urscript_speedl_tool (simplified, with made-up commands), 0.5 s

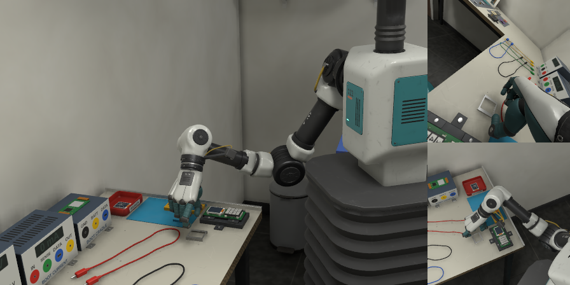R -84 645 1153, 0 100 0, -30 0 -95, 30, tips 16 16 107, 16 78 107, 7 44 74, -10 40 66, -21 39 60. Base. Camera 1545, -2 34 94, 100 5 0

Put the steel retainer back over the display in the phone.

speedl(in_tool([0.016, -0.001, 0.071, 0.00, 0.00, 0.00]), a=5)
rq_move(177)
set_thumb([0.000, 0.000, 0.000])
set_index([0.000, 0.000, 0.000])
set_middle([0.000, 0.000, 0.000])
set_ring([0.000, 0.000, 0.000])
set_little([0.000, 0.000, 0.000])
set_base([0.000, 0.000, 0.000])
